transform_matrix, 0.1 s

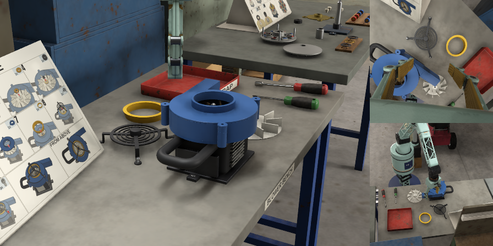R 807 -184 199, 1 -1 -100, 0 -100 1, 123. Base. Camera 817 1106 603, -3 -92 -40, -100 3 0
matrix: 1.000 0.001 0.014 0.807 0.001 -1.000 -0.011 -0.184 0.014 0.011 -1.000 0.199; gripper: 0.123
base: 0.000 0.000 0.000

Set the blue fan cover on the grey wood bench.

matrix: 1.000 0.027 -0.003 0.779 0.027 -1.000 -0.002 -0.138 -0.003 0.002 -1.000 0.204
